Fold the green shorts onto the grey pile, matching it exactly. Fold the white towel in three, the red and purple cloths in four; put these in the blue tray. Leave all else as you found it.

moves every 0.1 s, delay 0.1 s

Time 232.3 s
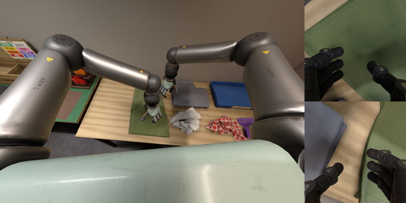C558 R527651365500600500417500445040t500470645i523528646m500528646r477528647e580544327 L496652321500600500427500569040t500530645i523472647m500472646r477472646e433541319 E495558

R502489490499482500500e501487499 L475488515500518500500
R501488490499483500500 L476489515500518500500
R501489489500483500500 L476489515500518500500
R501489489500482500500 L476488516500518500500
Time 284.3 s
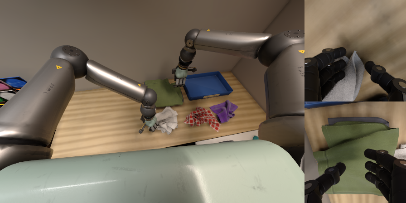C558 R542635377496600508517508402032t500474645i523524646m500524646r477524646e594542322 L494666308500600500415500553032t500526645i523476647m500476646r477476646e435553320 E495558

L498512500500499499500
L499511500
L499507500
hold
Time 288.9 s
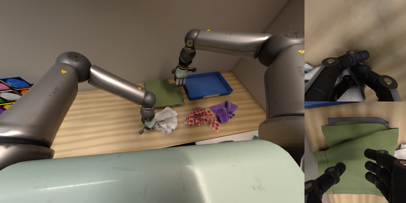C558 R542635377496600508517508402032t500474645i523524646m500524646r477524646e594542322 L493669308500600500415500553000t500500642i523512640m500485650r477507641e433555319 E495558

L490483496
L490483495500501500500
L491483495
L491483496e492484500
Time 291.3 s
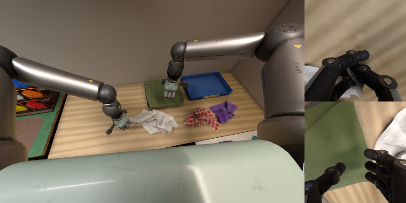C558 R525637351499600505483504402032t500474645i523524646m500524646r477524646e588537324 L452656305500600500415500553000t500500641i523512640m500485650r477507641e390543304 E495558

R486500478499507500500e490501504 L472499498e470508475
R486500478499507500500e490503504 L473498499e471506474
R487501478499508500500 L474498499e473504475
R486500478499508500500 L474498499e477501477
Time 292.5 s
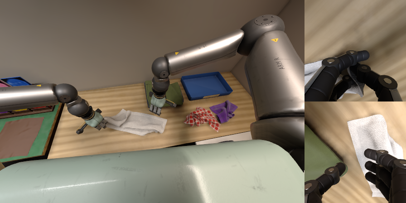C558 R507638324501600501451501413032t500474645i523524646m500524646r477524646e573536329 L417653304500600500415500553000t500500641i523512640m500485650r477507641e362546271 E495558

hold
hold
R502499500
L501499499
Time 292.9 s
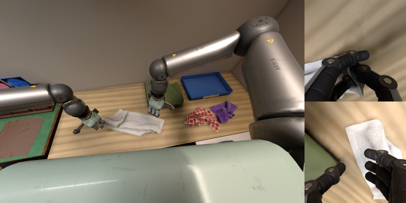C558 R506638323501600500450500414032t500474645i523524646m500524646r477524646e572537329 L416653304500600500415500553000t500500641i523512640m500485650r477507641e361546270 E495558

hold
hold
R501499500
L502499499
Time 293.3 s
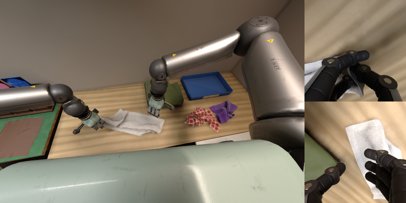C558 R506638323501600500450500413032t500474645i523524646m500524646r477524646e572537329 L416653304500600500415500553000t500500641i523512640m500485650r477507641e362546270 E495558

hold
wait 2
L501499499
L502499500 B500501500
L504499500 B500503501
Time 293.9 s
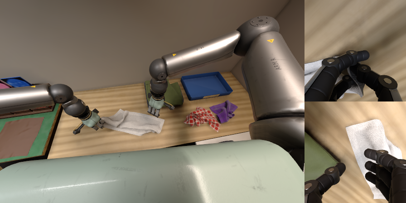C558 R506638323501600500450500414032t500474645i523524646m500524646r477524646e572537329 L416653304500600500415500553000t500500641i523512640m500485650r477507641e362546270 E495558

L506499501 B499504501
L506499501500501500500 B499505501
L508499501 B499506501
L510499502 B499508502
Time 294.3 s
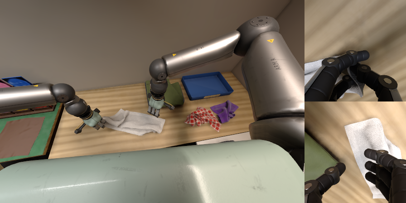C558 R506638323501600500450500414032t500474645i523524646m500524646r477524646e572537329 L418653305500600500415500553000t500500641i523512640m500485650r477507641e363546273 E495558

L510499502 B499509503
L511499503 B499510503
L513499503501501499500 B498510503
L515499504 B498511503
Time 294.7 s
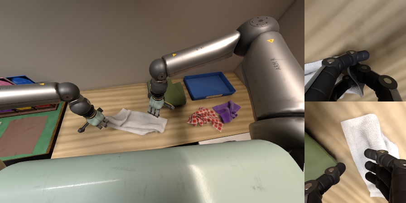C558 R506638323501600500450500413032t500474645i523524646m500524646r477524646e571537329 L422653307500600500416500554000t500500641i523512640m500485650r477507641e365546277 E495558

L515499503500501500500 B498513503
L516499504 B498514503
L516500504 B498514503
L517499504 B498515504
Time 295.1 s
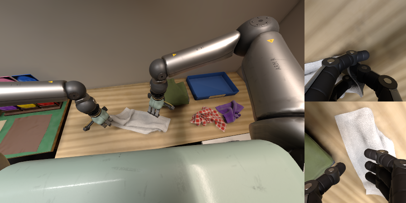C558 R506638323501600500450500413032t500474645i523524646m500524646r477524646e571537329 L429653309501600500416501555000t500500641i523512640m500485650r477507641e369546284 E495558

L519499505500501500500 B498516504
L519499505 B498516504
L519499505501501500500 B498516504
L520499505 B497516504
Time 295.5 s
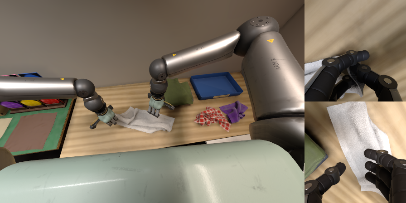C558 R506638323501600500450500414032t500474645i523524646m500524646r477524646e571537329 L437653311501600500417501556000t500500641i523512640m500485650r477507641e375547291 E495558

L520499504500501500500 B497517504
L520499504e518498518 B498517505
L519499504500501500500 B498517505
L519499505 B498516504
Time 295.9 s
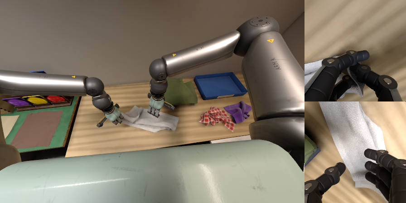C558 R506638323501600500450500413032t500474645i523524646m500524646r477524646e571537329 L445654314501600500418500557000t500500641i523512640m500485650r477507641e382547298 E495558

L520499504500501500500 B497516504
L520499504 B497516504
L519499504501501500500 B498516504
L517499503 B498515504
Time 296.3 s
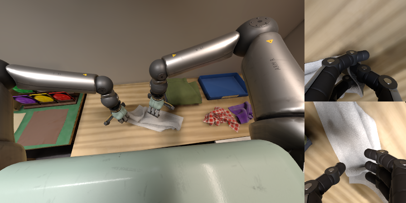C558 R506639323501600500450500414032t500474645i523524646m500524646r477524646e571537329 L453654315501600500418500558000t500500641i523512640m500485650r477507641e389548304 E495558

L517499504500501500500 B498515504
L516500504 B498514503
L515499503 B498513503
L514499502 B498512503
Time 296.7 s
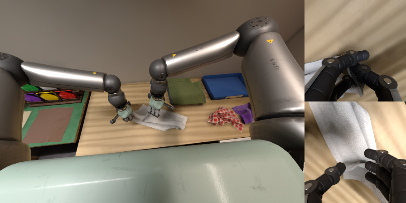C558 R506639323501600500450500414032t500474645i523524646m500524646r477524646e571537329 L460654318501600500419500559000t500500641i523512640m500485650r477507641e396549308 E495558

L514499502500501500500 B499511503
L513499502 B499510503
L511499502 B499509502
L509499501 B499508502
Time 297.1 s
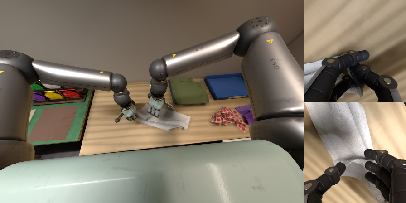C558 R506639323501600500450500413032t500474645i523524646m500524646r477524646e571537329 L466654319501600500419501559000t500500641i523512640m500485650r477507641e401549311 E495558

L508499500e508498504 B499507502
L506499500 B499505501
L505499501501501500500 B499504501
L504499501
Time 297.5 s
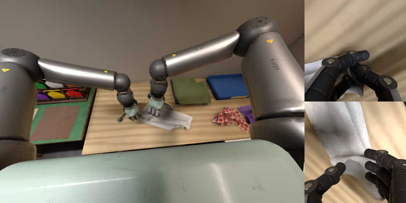C558 R506639323501600500450500414032t500474645i523524646m500524646r477524646e572537329 L469654319501600500420500559000t500500641i523512640m500485650r477507641e404549312 E495558

L502499500500500500500 B500501500
L501499499
hold
hold
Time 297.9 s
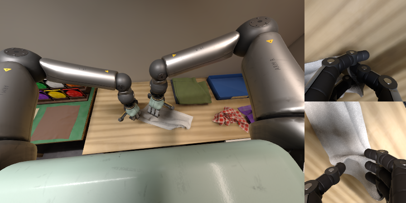C558 R506639323501600500450500413032t500474645i523524646m500524646r477524646e572537329 L469654320501600500420500560000t500500641i523512640m500485650r477507641e404549312 E495558

hold
R500501503500492500500t500502500i500498500m500498500r500498500
R500503507500485500500t500504499i500499500m500499500r500499500
R499504509500482500500t500501500
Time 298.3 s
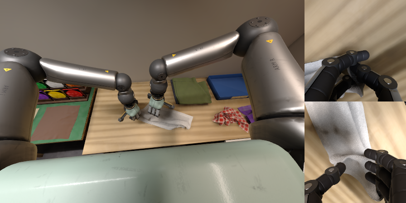C558 R506639325501600500460500408030t500475645i523523646m500523646r477523646e572537329 L469654320501600500420500560000t500500641i523512640m500485650r477507641e404549312 E495558

R499505509500482500500t500502499
R500504508500481500500t500506498i500497499m500497499r500497499
R500504508500481500500t500499500i500501500m500501500r500501500
R499504508500482500500t500503500i500498500m500499500r500499500
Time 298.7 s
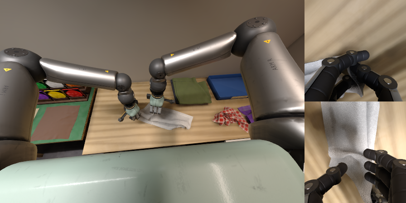C558 R506642329501600500487500401026t500479644i523522646m500522646r477522646e570537329 L469654320501600500420500560000t500500641i523512640m500485650r477507641e404549312 E495558

R499504509500482500500t500506499i500497500m500497500r500497500
R500504509500482501500t500508498i500495499m500496499r500496499
R500504509501482501500t500497501i500501501m500500501r500500501e498497500
R500504508501482500500
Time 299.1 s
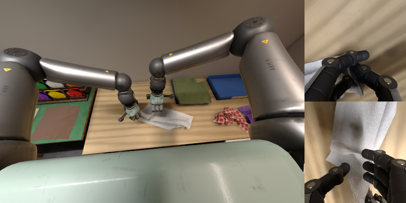C558 R505644333500600500514500401019t500483643i523519646m500520646r477520646e570537329 L469654320501600500420500560000t500500641i523512640m500485650r477507641e404549312 E495558

R499504508500482500500i500503501m500502501
R499504509500482500500
R500504509500482500500
R500503509500482500500
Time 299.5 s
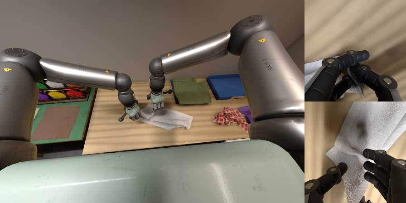C558 R505646337500600500541500409027t500477645i523522647m500522647r477522647e568536329 L469654320501600500420500560000t500500641i523512640m500485650r477507641e404549312 E495558

R499503509500481500500
R499504508500481500500
R500504508500482500500
R500504509500482500500
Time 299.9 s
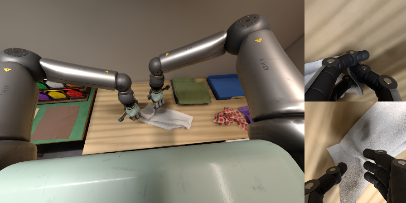C558 R505648341500600500564500424027t500477645i523522647m500522647r477522647e565536329 L469654320501600500420500560000t500500641i523512640m500485650r477507641e404549312 E495558

R500504509501482500500
R499504508500482501500
R499504509500482501500e493497500
R500504509500482500500
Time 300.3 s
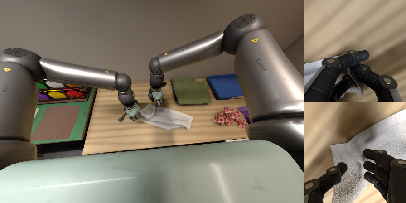C558 R504650345500600500583500444027t500477645i523522647m500522647r477522647e563535329 L469654320501600500420500560000t500500641i523512640m500485650r477507641e404549312 E495558

R499504509501482500500
R495507506500483500500
R491510504500485500500
R488512503500486500500
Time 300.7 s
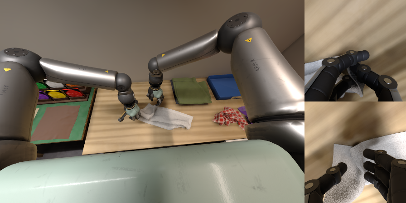C558 R502653349500600500594500467027t500477645i523522647m500522647r477522647e558536330 L469654320501600500420500560000t500500641i523512640m500485650r477507641e404549312 E495558

R489512503500486500500
R489512503501486500500
R488512504501486500500e487513501
R489512504500486500500e489516501
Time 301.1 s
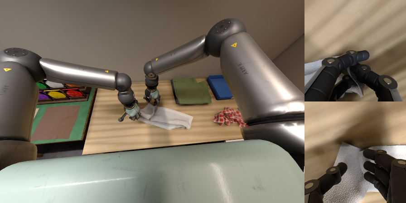C558 R497659351500600500599500488027t500477645i523522647m500522647r477522647e551540330 L469654320501600500420500560000t500500641i523512640m500485650r477507641e404549312 E495558

R490511503500486500500e488514500
R494506501
R498501500500497500500
hold
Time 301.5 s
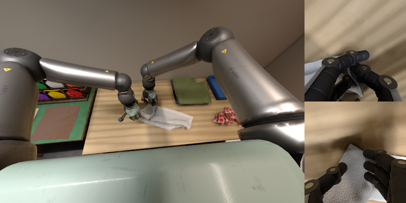C558 R494662352500600500600500501027t500477645i523522647m500522647r477522647e548543330 L469654320501600500420500560000t500500641i523512640m500485650r477507641e404549312 E495558

hold
hold
hold
R500506498
R500513498501499501500
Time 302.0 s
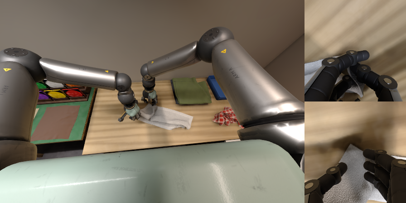C558 R494663352500600500600500501027t500477645i523522647m500522647r477522647e548544330 L469654320501600500420500560000t500500641i523512640m500485650r477507641e404549312 E495558

R500516498e499516501
R500515499500499500500e499520500
R500515499500498500500e498520500
R500513499
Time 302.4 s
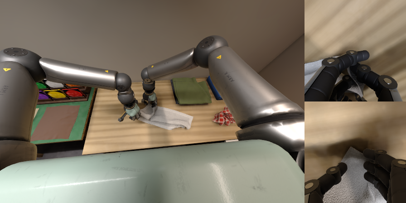C558 R494670352500600500600500503027t500477645i523522647m500522647r477522647e548551330 L469654320501600500420500560000t500500641i523512640m500485650r477507641e404549312 E495558

R500508498
hold
R500499499
hold
hold
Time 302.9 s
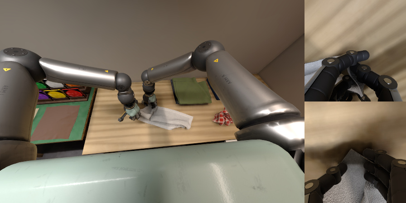C558 R493672351500600500600500504027t500477645i523522647m500522647r477522647e547552330 L469654320501600500420500560000t500500641i523512640m500485650r477507641e404549312 E495558

R500500499
R500501499
R501502499
R501502499
hold
Rr500501500
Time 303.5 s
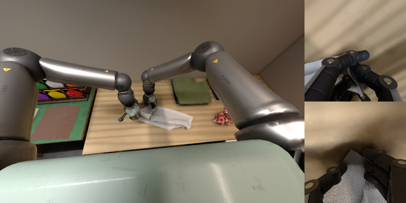C558 R493673352500600500600500504027t500477645i523522647m500522647r477522646e547553330 L469654320501600500420500560000t500500641i523512640m500485650r477507641e404549312 E495558

R500501499
hold
hold
R501501499
hold
Rt500499500
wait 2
Rt500503500i500496500m500497500r500498501
R500501499t500504500i500495500m500495500r500496501
Rt500504500i500495500
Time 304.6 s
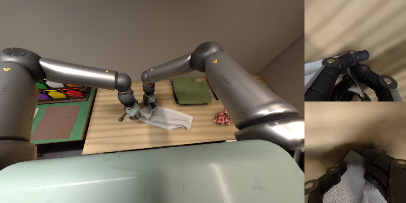C558 R493673352500600500600500503024t500478645i523519647m500520647r477521647e547553330 L469654320501600500420500560000t500500641i523512640m500485650r477507641e404549312 E495558

Rt500504500i500494500m500495500r500495500
Rt500504500i500494500m500495500r500495500
Rt500504500i500494500m500495500r500495500
Rt500504500i500494500m500494500r500495500
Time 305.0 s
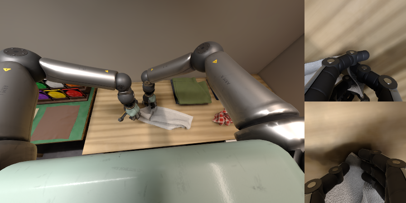C558 R493673352500600500600500503015t500482645i523513647m500515647r477516647e547553330 L469654320501600500420500560000t500500641i523512640m500485650r477507641e404549312 E495558

Rt500504500i500494500m500494500r500495500
R500502499t500504500i500494500m500494500r500495500
Rt500504500i500494499m500494499r500495500
R500501498t500504500i500494499m500494499r500495500
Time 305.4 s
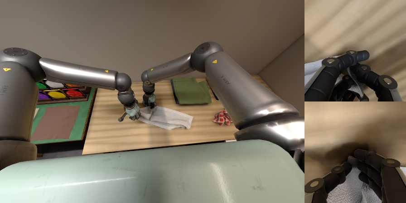C558 R493674352500600500600500503006t500486645i523506647m500509647r477511647e547553330 L469654320501600500420500560000t500500641i523512640m500485650r477507641e404549312 E495558

Rt500505500i500494500m500494500r500495500
Rt500505500m500495500r500495500
Rt500503500m500494500r500495500
Rt500500499m500496499r500494500
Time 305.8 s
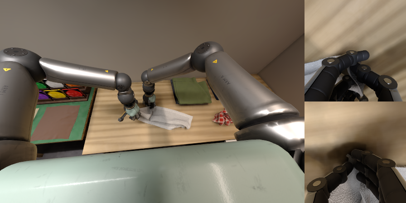C558 R493673352500600500600500503002t500487646i523503648m500506648r477507647e547553330 L469654320501600500420500560000t500500641i523512640m500485650r477507641e404549312 E495558

R501501499m500498499r500494500
Rt500508497i500495498m500495498r500497498
Rt500518492i500490495m500490495r500493495
Rt500527486i500486493m500485493r500489493
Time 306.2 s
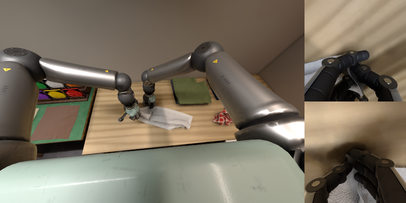C558 R493673352499600500600501504001t500487645i523500647m500506647r477502646e547553330 L469654320501600500420500560000t500500641i523512640m500485650r477507641e404549312 E495558

Rt500529484i500486492m500483492r500488494
Rr500491495
R501502499
Rr500495497
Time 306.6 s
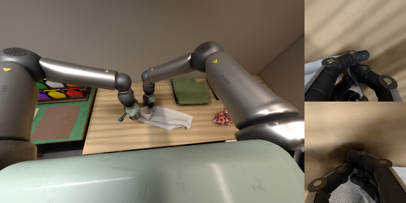C558 R493673352499600500600501503000t500490645i523497645m500507648r477496642e547553330 L469654320501600500420500560000t500500641i523512640m500485650r477507641e404549312 E495558

R501501499
hold
Rm500481491
Rt500523486
hold
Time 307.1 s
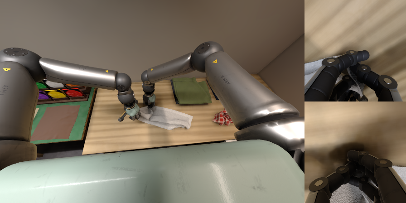C558 R493673352499600500600501503000t500493643i523497645m500508648r477492640e547553330 L469654320501600500420500560000t500500641i523512640m500485650r477507641e404549312 E495558

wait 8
R503494500500503500500
R505488500500506500500
R505485501500508500500i500492496
R505483500500508500500t500514491i500498499
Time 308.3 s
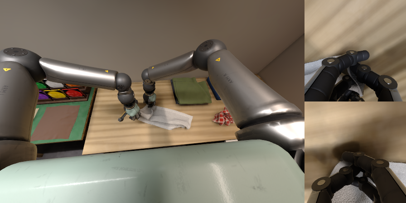C558 R494669352500600500600500496000t500501640i523487640m500509648r477492640e549551330 L469654320501600500420501560000t500500641i523512640m500485650r477507641e404549312 E495558

R505482500500508500500m500479490
R505483501500508500500
R504484501500508500500
R504484501500507500500
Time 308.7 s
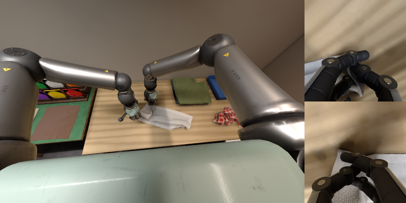C558 R496662353499600500599501484000t500501640i523487639m500509649r477492640e553547330 L469653320501600500420500560000t500500641i523512640m500485650r477507641e404549312 E495558

R505483501500507499500i500503501m500480491
R504484501500507499500t500509495i500507502m500483492r500502502
R502490500500505500500t500503498i500510504m500487494r500505503
Rt500497501i500511505m500491496r500508505
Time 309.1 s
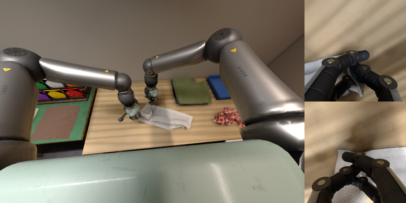C558 R498656354500600500597500475000t500500640i523492641m500509649r477493641e556544330 L469654320501600500420500560000t500500641i523512640m500485650r477507641e404549312 E495558

Rt500492503i500510505m500495498r500509505
Rt500493502r500507503
hold
hold
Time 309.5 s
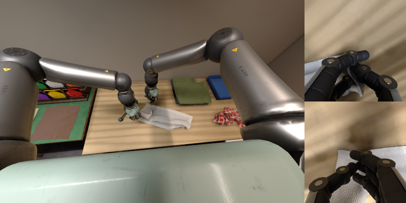C558 R498656354500600500597500474000t500493642i523501646m500507648r477502646e556544330 L469654320501600500420500560000t500500641i523512640m500485650r477507641e404549312 E495558

R498503497500494500500t500496501i500503501m500499499r500503501
R495507496500489499500t500488502i500513501m500509500r500512501
R494508496500487498500t500480502i500518501m500519501r500516501
R493507496500487498500t500479501i500522500m500521500r500519500
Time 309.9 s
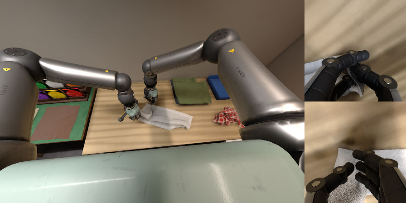C558 R496659352502600500599498487013t500484644i523511647m500514648r477511647e552545330 L469654320501600500420500560000t500500641i523512640m500485650r477507641e404549312 E495558

R493507496500487499500i500517500m500516499r500517500
R494508495500487499500i500512500r500513500
R494508495500487499500
R494508496500487499500t500499501m500501500
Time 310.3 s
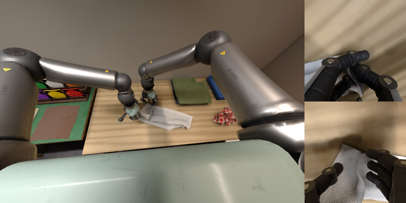C558 R493663351503600500600497507042t500469644i523528647m500529647r477528647e546546330 L469654320501600500420500560000t500500641i523512640m500485650r477507641e404549312 E495558

R494508496500487499500r500501500
R494508496500488499500
R496508497500493499500t500501500
R499509498
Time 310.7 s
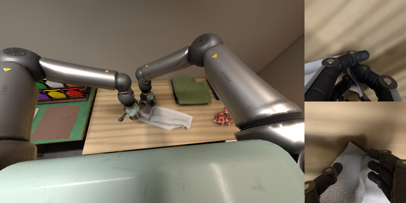C558 R491667350505600501597495523043t500469645i523529647m500529647r477529647e542548329 L469654320501600500420500560000t500500641i523512640m500485650r477507641e404549312 E495558

R500509498
R500509499
R500509499
R501508499
